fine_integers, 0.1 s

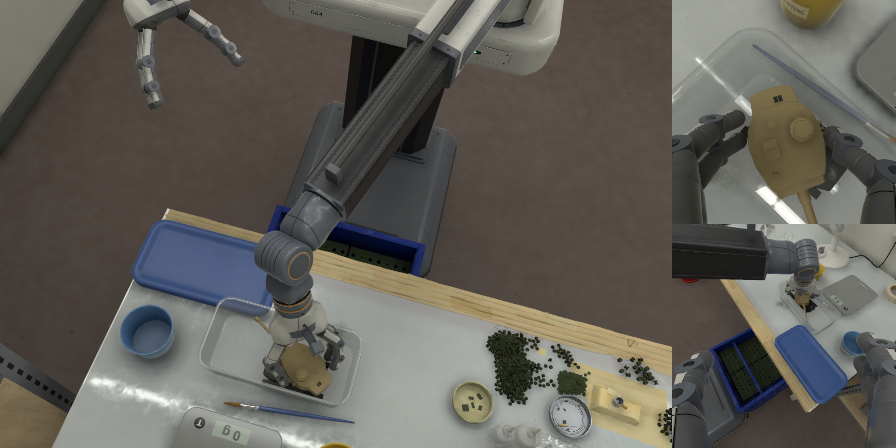R 492 -259 356, 45 60 -67, 85 -53 9, 126, tips 0 -74 146, 12 73 147, -12 73 147. L 784 10 44, 36 27 -89, 65 -76 3, 69, tips 0 44 145, 12 -42 147, -12 -42 147. Camera 1039 67 1039, -47 -7 -88, -27 96 6
49192,-25925,35580,-22529,-13111,-10730,12610,0,-7387,14571,1152,7253,14688,-1152,7253,14688,78412,1033,4444,-27472,-10172,-6746,6929,0,4415,14540,1151,-4249,14702,-1152,-4199,14674

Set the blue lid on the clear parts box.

50117,-26654,34665,-21855,-14306,-11364,10765,0,-6287,14559,1152,6161,14675,-1151,6161,14675,78386,879,5889,-27610,-10086,-6592,6991,0,4423,14539,1152,-4291,14703,-1151,-4240,14675
